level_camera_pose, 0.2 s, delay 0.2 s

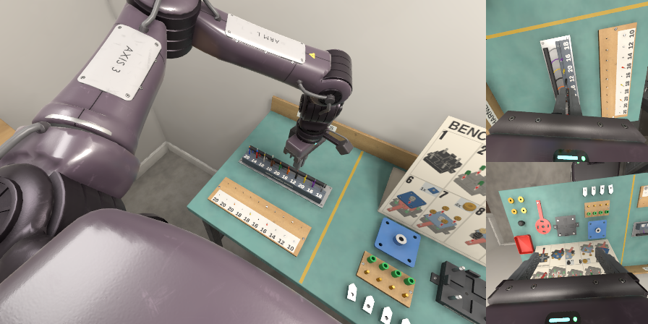R 532 320 74, 0 100 0, -82 0 57, 110. L 155 530 372, 0 100 0, -76 -1 -65, 4. Base. Head 35 54. Camera 641, 0 81 58, 100 0 0
R633580269500600500418500557110 L539632343500600500424499435004 B500500500 E500500

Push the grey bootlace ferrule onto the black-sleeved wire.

R633580268500600500418500557110 L539635344500600500424500435000 E499500
